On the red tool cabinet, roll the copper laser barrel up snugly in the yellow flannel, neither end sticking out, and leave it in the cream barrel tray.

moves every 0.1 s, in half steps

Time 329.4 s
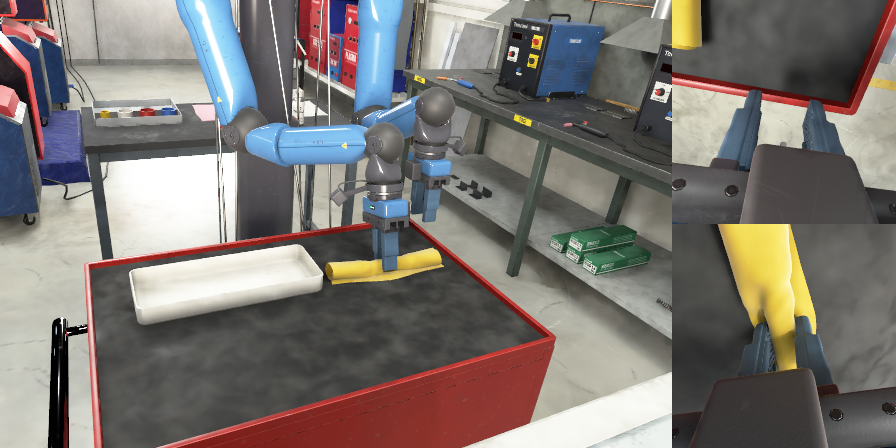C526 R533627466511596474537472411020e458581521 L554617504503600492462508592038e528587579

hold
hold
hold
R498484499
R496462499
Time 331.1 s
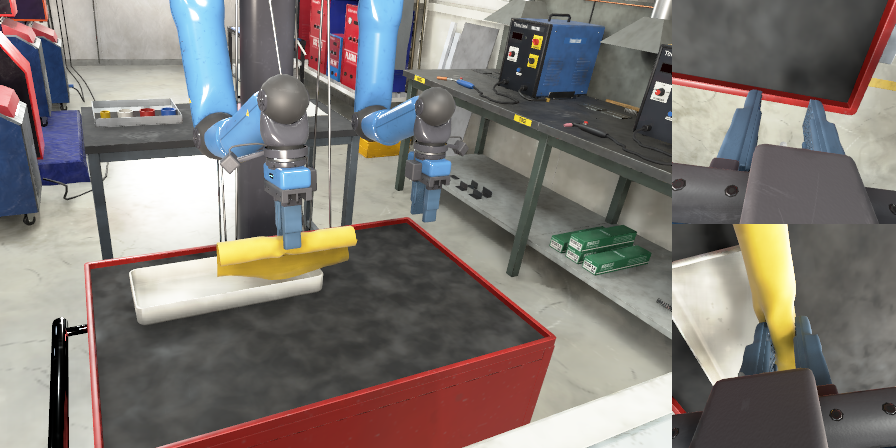C526 R485605440508598483540481410020e445582512 L554617504503600492462508592038e528587579

R413534452503498503500
R418536454505500504500
R440530465506500502500
R465520480504500501500
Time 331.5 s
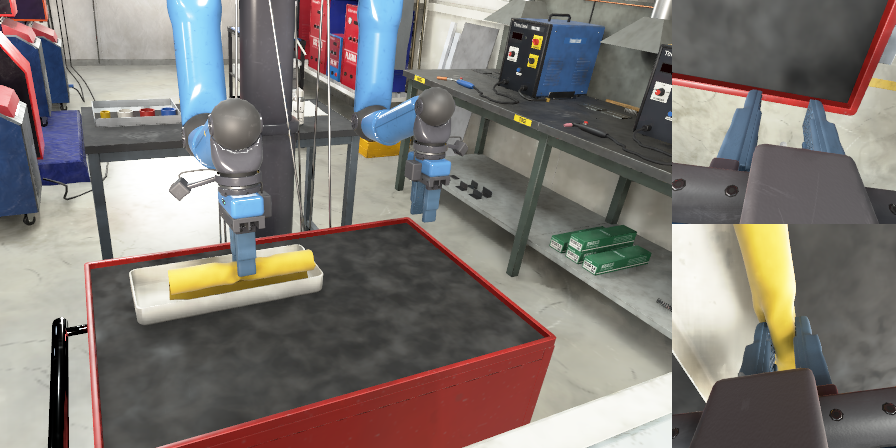C526 R470613431507599488541486410020e440582509 L554617504503600492462508592038e528587579

R484510492501500503500
hold
hold
hold
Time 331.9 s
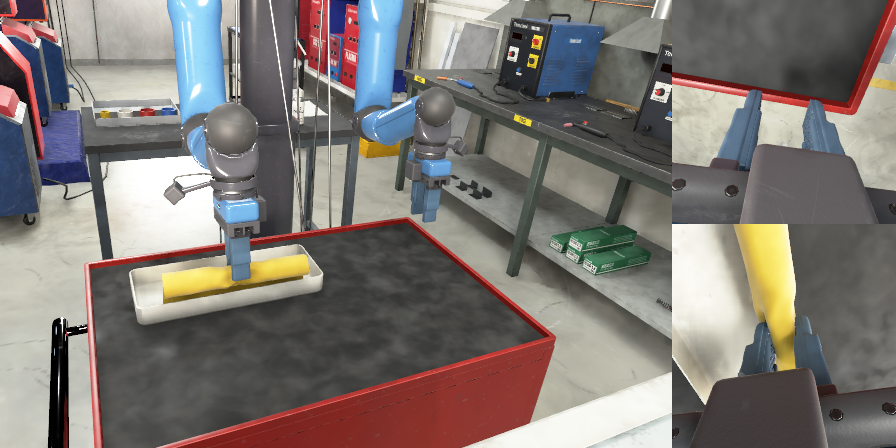C526 R469613431506599488541486410020e440582509 L555617504503600492462508592038e528587579

hold
hold
R497502508
R492506518
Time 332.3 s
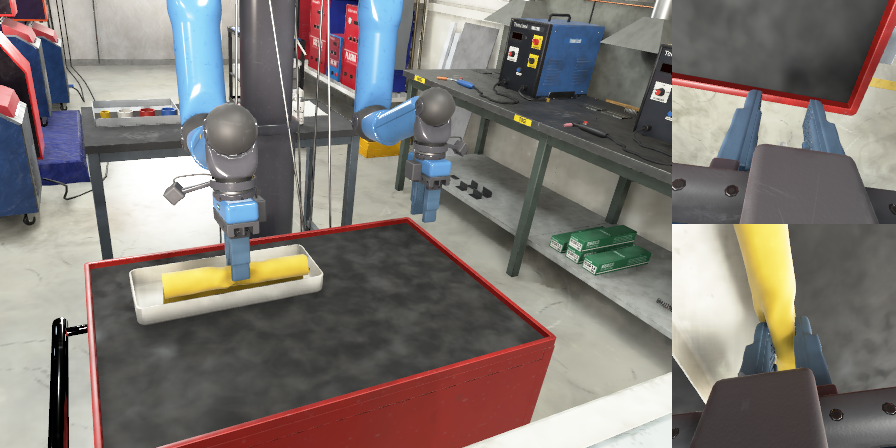C526 R468614432506599488541487410020e439582509 L554617504503600492462508592038e528587579

R485510531500498500500
R483516539
R482522540
R481526538
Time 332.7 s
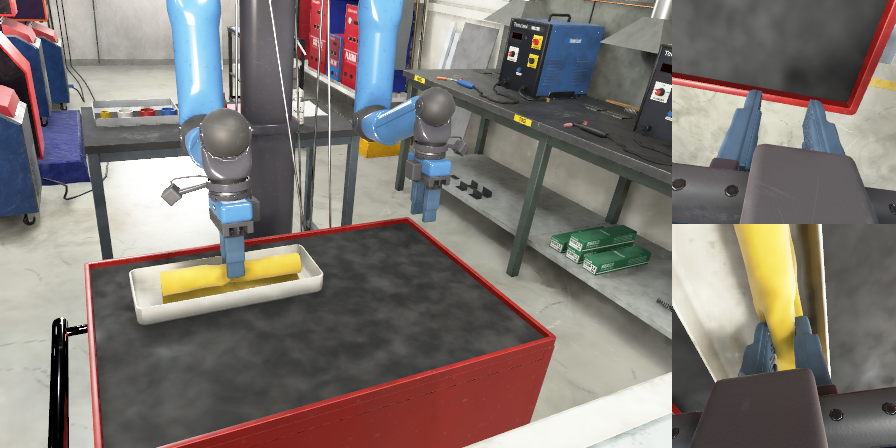C526 R464618440506599488541486410020e436585517 L554617504503600492462508592038e528587579

R484530530
R490532524
R493526515
R498516506498500499514
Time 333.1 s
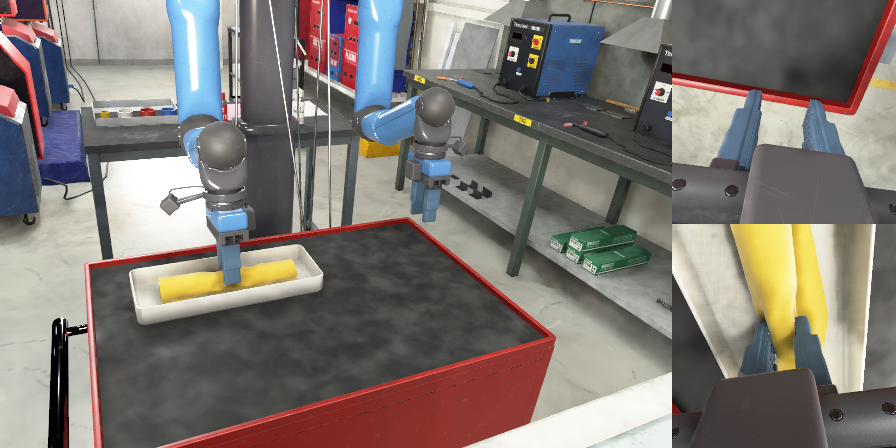C526 R462625444506599488541486410020e434586524 L554617504503600492462508592038e528587579

R499506502
R499500502500500500500
hold
hold
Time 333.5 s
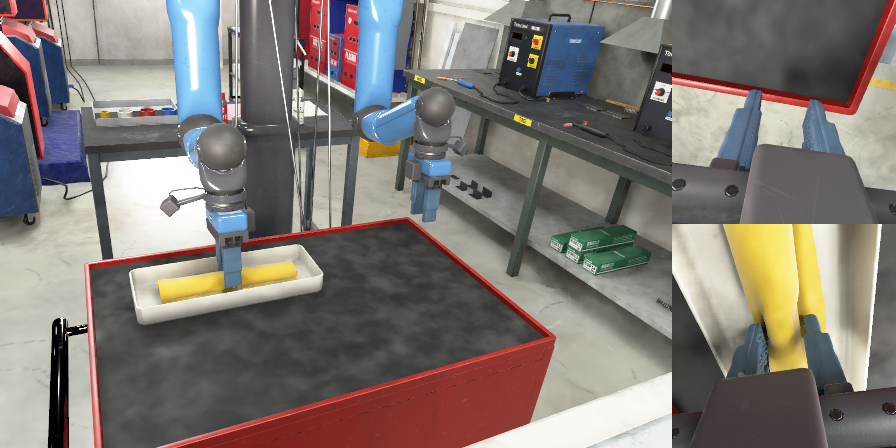C526 R462625444506599487541486410034e434586525 L554617504503600492462508592038e528587579

hold
hold
hold
R499486502
R499470504
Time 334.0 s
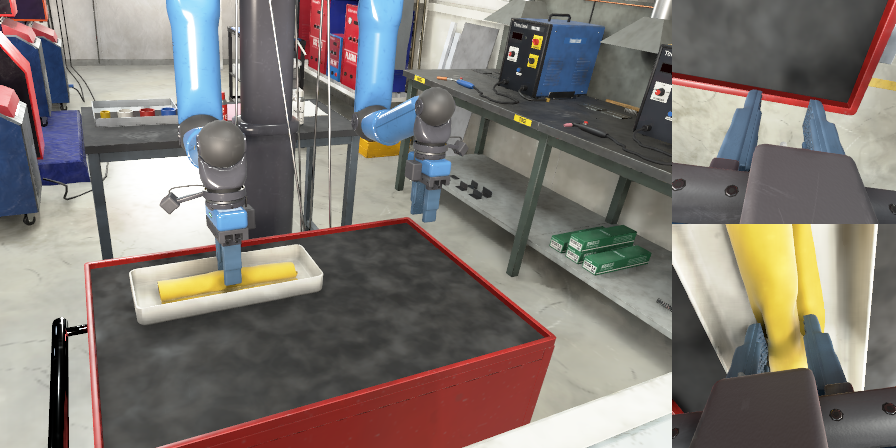C526 R462623444506599487541486410034e434586525 L554617504503600492462508592038e528587579

R497444508492500497500
R495424509487500494500
R494414513484500492500
R493412515484500492526
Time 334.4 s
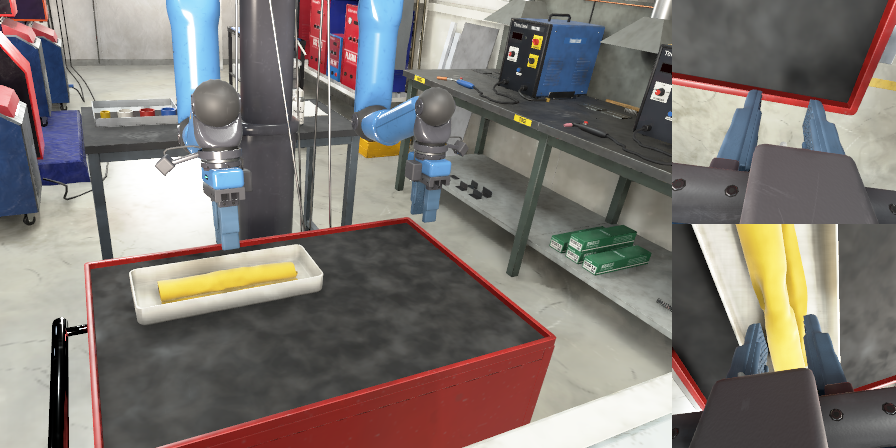C526 R461606447510597477541475412034e433587527 L554617504503600492462508592038e528587579

R493414515482500492500
R494418513480500491500
R497438509484500490500
R498462506489500494500
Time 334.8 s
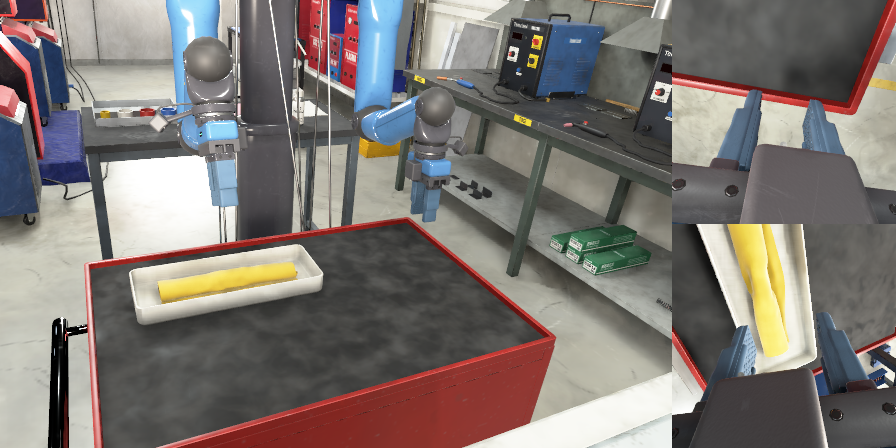C526 R460591449516592465538461416060e432587529 L554617504503600492462508592038e528587579

R499484502494500498500
R500496500
hold
hold
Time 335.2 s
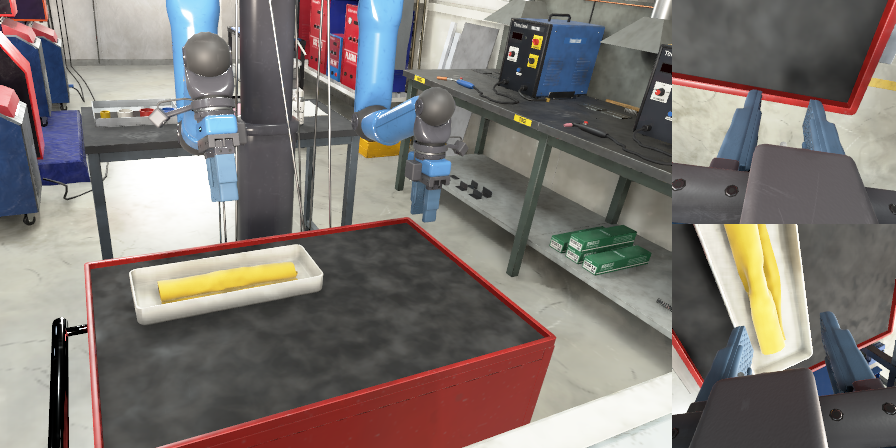C526 R460590449517591463538460417060e432587529 L554617504503600492462508592038e528587579

hold
hold
hold
hold
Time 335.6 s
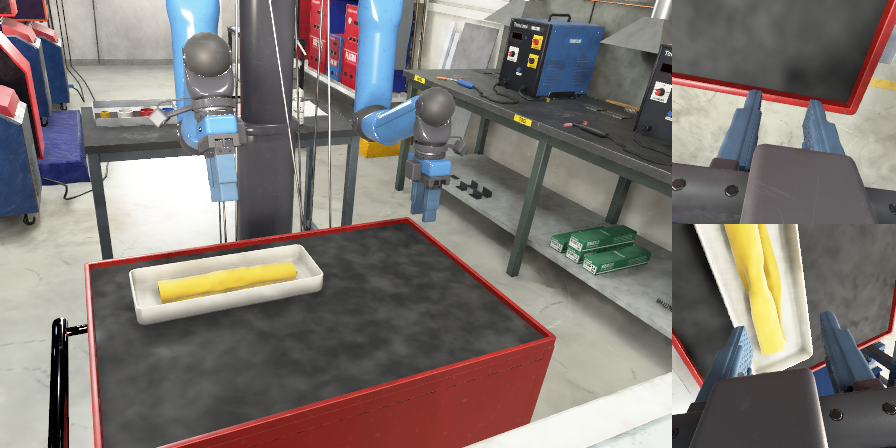C526 R460590449517591463538460417060e432587529 L554617504503600492462508592038e528587579

done
